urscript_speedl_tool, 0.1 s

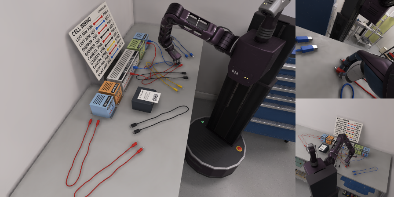R 209 816 1111, 13 98 14, 74 0 -68, 7, tips 12 28 105, 21 48 105, 5 48 105, -8 34 52, -17 33 47. Base. Camera 831, 0 73 68, 100 0 0

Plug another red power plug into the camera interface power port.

speedl(in_tool([0.003, 0.006, -0.015, 0.00, 0.00, 0.00]), a=5)
rq_move(255)
set_thumb([0.000, 0.000, 0.000])
set_index([0.000, 0.000, 0.000])
set_middle([0.000, 0.000, 0.000])
set_ring([0.000, 0.000, 0.000])
set_little([0.000, 0.000, 0.000])
set_base([0.000, 0.000, 0.00])
